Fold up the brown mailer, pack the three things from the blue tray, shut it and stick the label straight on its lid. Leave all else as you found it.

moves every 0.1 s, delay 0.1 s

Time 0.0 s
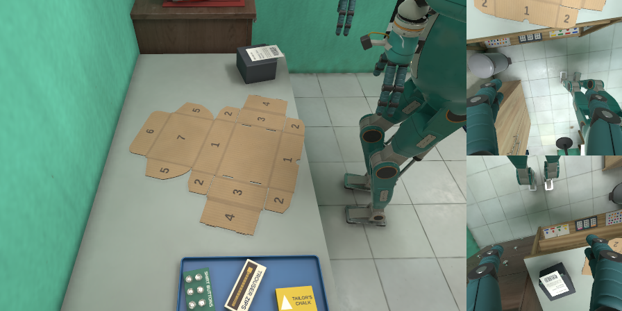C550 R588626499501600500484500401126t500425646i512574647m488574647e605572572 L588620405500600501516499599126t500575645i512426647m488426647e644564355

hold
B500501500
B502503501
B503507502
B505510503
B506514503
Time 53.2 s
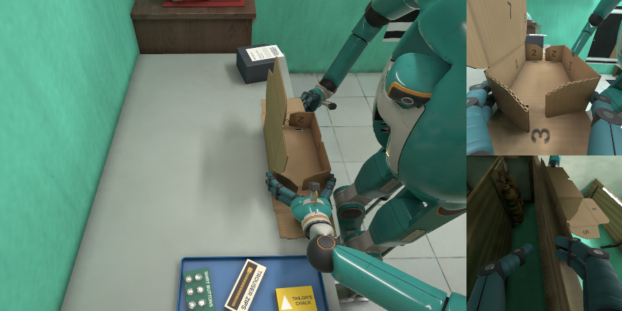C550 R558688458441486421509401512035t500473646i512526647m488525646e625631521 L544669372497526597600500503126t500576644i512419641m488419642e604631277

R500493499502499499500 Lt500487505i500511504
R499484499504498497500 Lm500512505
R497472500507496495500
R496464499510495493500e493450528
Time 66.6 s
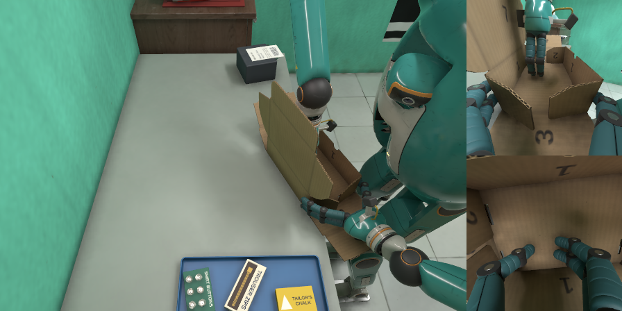C550 R546671391500600500534500406029t500477644i512524645m488522645e543557441 L562668361462526589592501539126t500581641i512418640m488422643e638623268

Re492531523 Lm500515506
Re492538527 Lt500490504i500506503m500513505
Re494541527 Lt500486506i500510505m500517506
Re497544525 Lm500516506
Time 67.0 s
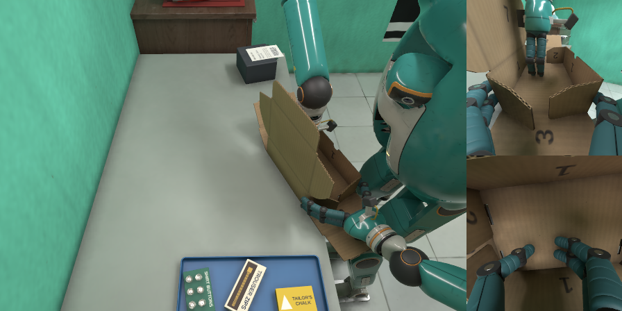C550 R546671391500600499534500406030t500476644i512524645m488522645e540566449 L562668361462526589592501539126t500581641i512419641m488422643e638623268

R501509503e500545523 Lm500516506
Re503546521 Lt500480509i500510506m500521508
Re505547518 Li500510505
Re508547515 Li500511505
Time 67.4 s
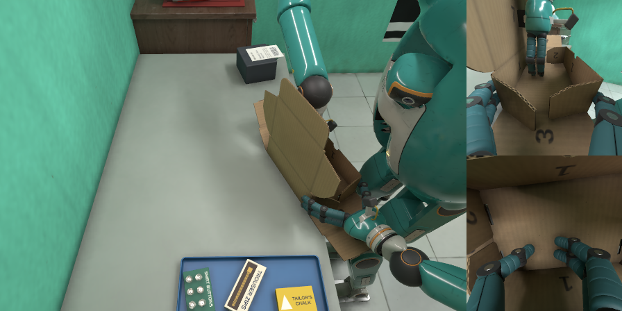C550 R546671391500600499535499406030t500476644i512524645m488522645e540582460 L562668361462526589592501540126t500582642i512424644m488425645e638623268

Re510548513 Lt500480508
Re513548510
R501509503e516548507
Rt500497501i500502501m500503501e519546504
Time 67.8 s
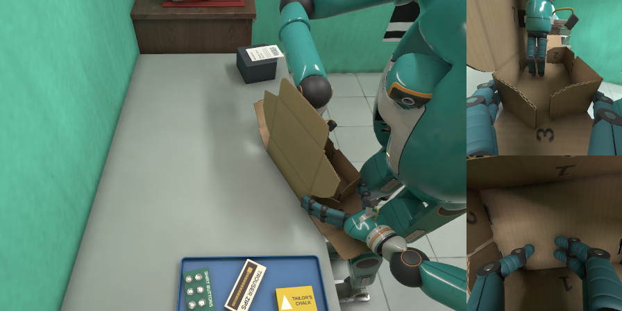C550 R546671390500600499535499406030t500476644i512524645m488522645e543600465 L562668361462526589592501540126t500582642i512425645m488425646e638623268

R502506504t500500501i500500501m500500501e515534502 Li500511504
R503500504t500502500i500498500m500499500e507515501
R504487505t500503500
R504469507499500500500t500502500i500498500 Lt500479508i500511504m500518506
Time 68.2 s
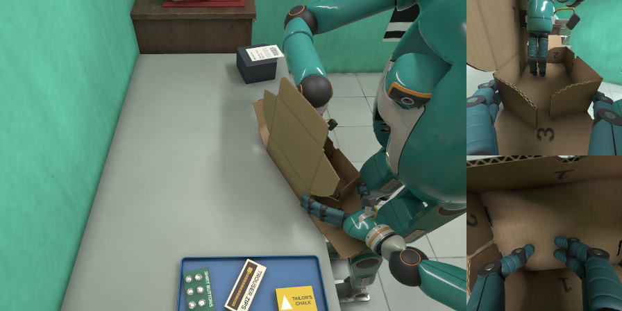C550 R546670391500600499535499406028t500477644i512523645m488522646e548613467 L562668362462526589592501540126t500583642i512425645m488426646e638623268

R504455512498501500500t500496501i500503501m500504501 L499502501
R505452516497502499500 L498502501
R503470512497502499500t500496501i500503501 L498502501500501500500
Rt500498501
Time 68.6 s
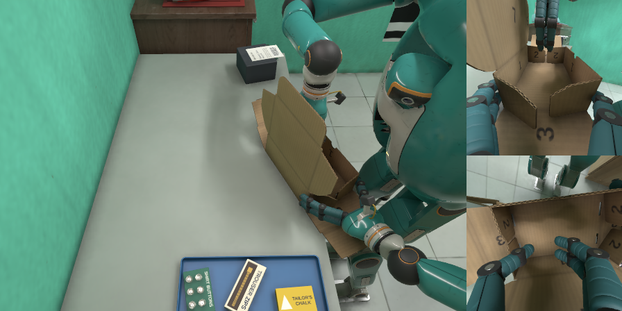C550 R548652397500600495533496406033t500475645i512524646m488525646e547606472 L561668362462526589592501540126t500582642i512425645m488425647e637623268

R500501500500500499500 Lt500479508i500513504m500518505
hold
hold
R500500500 L500500500500500500500
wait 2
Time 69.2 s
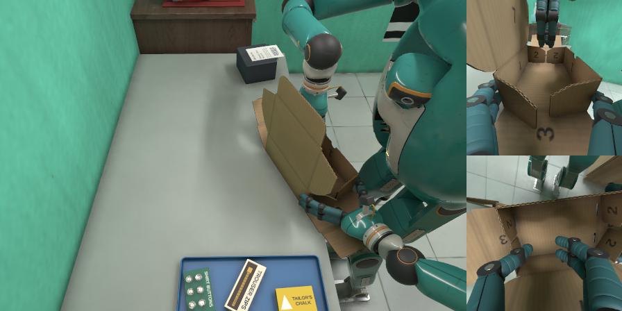C550 R548652397500600495533495406035t500473646i512525646m488525646e547605474 L561668362462526589592501539126t500582642i512425646m488425646e637624268

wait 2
R500497502 L500501500
R499491507498501499500 L500502500501500499500
R497479522493504499500 L498502501501502499500
R494471540488508498500 L494502503500504499500t500480507i500513504m500517505
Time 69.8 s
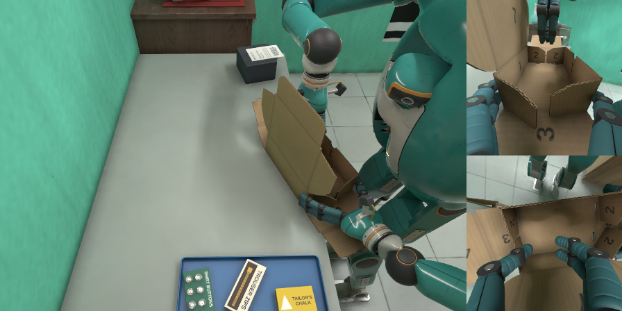C550 R548649399501600493532493405035t500473646i512525646m488525646e547604476 L561668362463525589592500539126t500582642i512425646m488425646e637624269

R491472555484510498500 L491502506499506499500
R490478563481511498500 L489502508500507499500
R493486567479513498500 L488502508500508499500
R497493566478513498500 L488502509500509499500
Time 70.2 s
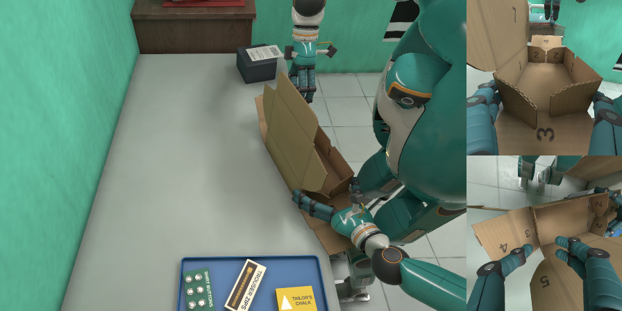C550 R544637422500595468516468407035t500473646i512525646m488525646e561601506 L557668364470526592595500531126t500582642i512426646m488426646e630625269

R501500557480512499500e582479558 L489503508500508499500
R503503548483511500500 L490503508500507500500
R504505543485510500500 L491503507500506499500
R506507539486509501500 L492503506500506499500
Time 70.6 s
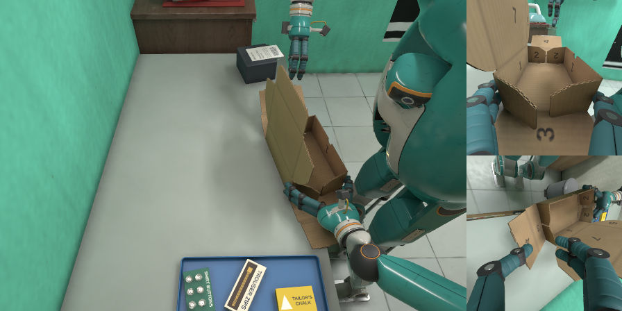C550 R545637444493582443500443418035t500473646i512525646m488525646e595593532 L553668367479525595598501521126t500582642i512425646m488426646e621627270

R508509534487508501500 L492503505499505499500
R509511530488507501500 L493503505499505499500
R510512529487507501500 L493503505500505499500
R515521528485508501500e550529499 L492503506500505500500
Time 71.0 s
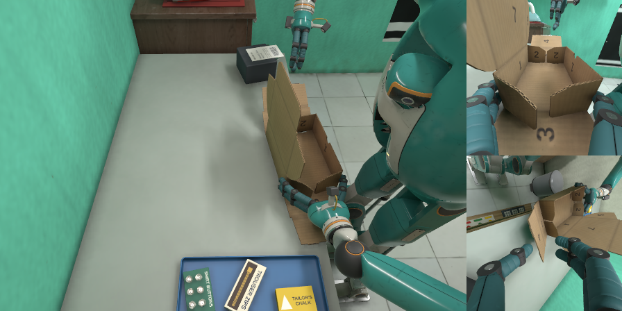C550 R548640458485569430492428431035t500473646i512525646m488525646e617584538 L550668369486526596599500514126t500582642i512426646m488426646e614628272

R523533528482510502500 L491503507499506500500
R526540525481511503500 L492503508499506499500
R525542517482511503500 L492503507500506499500
R518536504485509502500 L493503506500505500500
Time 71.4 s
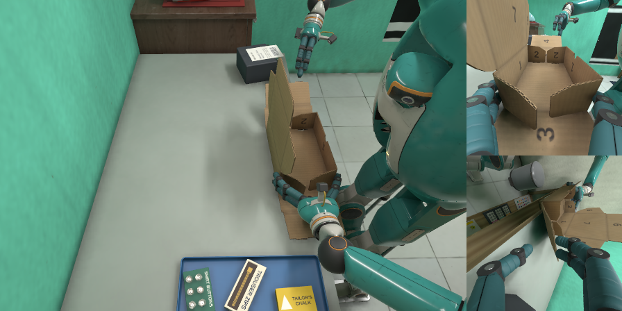C550 R556652469471548417487412454035t500473646i512525646m488525646e641601534 L546668372494526596600500507126t500583642i512426646m488426646e608629274

R507525489491505501500 L495503505
R498515482497502501500 L497503503499502499500m500516505
R495507484e494506499 L498503501
R496503490e495500502
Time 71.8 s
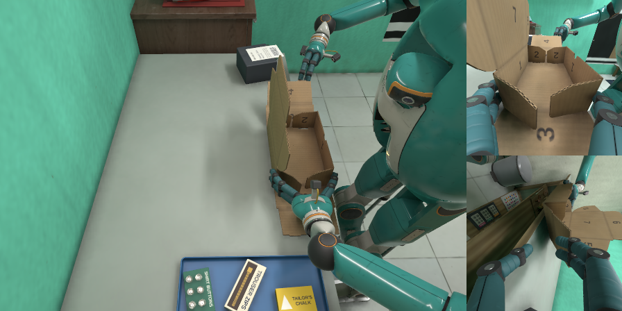C550 R559661466464537415486407466035t500473646i512525646m488525646e650616526 L545668373497526597600500503126t500583642i512426646m488426646e604630276

R497501496
R499500499500500500500
R500501500
hold
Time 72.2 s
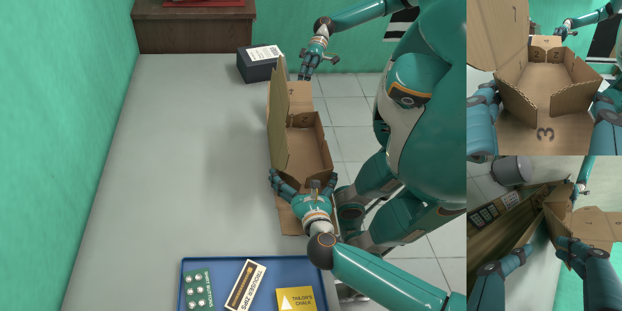C550 R558662463464537415486407465035t500473646i512525646m488525646e649617526 L544668373498526597600500502126t500583642i512426646m488426646e603630276

R499500498
R499501494
R498500489
R497494482501498499500
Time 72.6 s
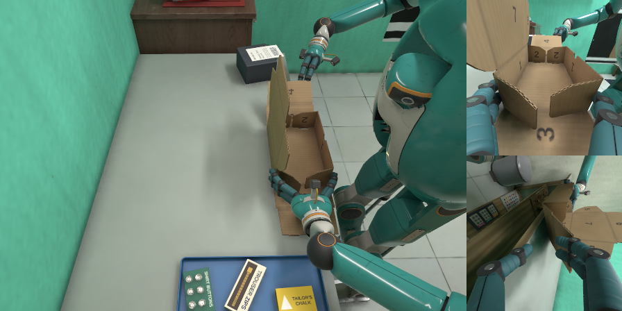C550 R558662461464537415486407465035t500473646i512525646m488525646e648617526 L544668373498526597600500502126t500583642i512426646m488426646e603630276

R496488477503497499500
R495482474503496499500
R493481473504494498500e469485513
R491484471505492498500e460486512
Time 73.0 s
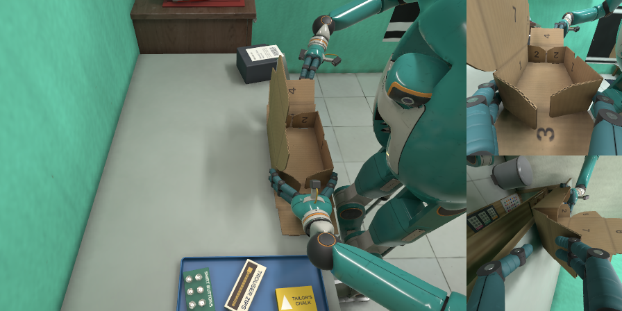C550 R556657451469541414486409461035t500473646i512525646m488525646e643615529 L544668373498526597600500502126t500583642i512426646m488426646e603630276

R488488470505490499500e453492507
R486492469506487499500e448498502
R485495470508486499500i500502501e445503497 Li500514505m500515505
R485497472510487500500
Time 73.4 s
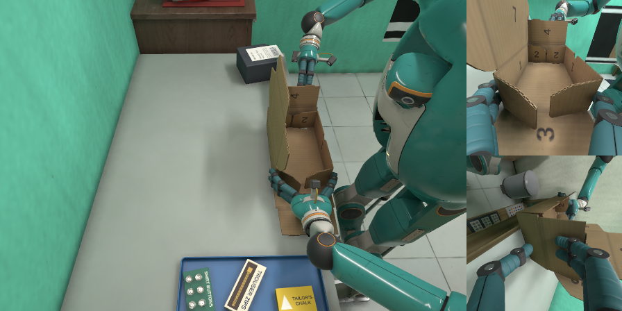C550 R552652438484549414492413452034t500473646i512524646m488525646e623611532 L544668373498526597600500502126t500583642i512426646m488426646e603630276

R486501476512489502500
R488502482513491506500
R491505486514494507500i500504501
R495506489516497506500
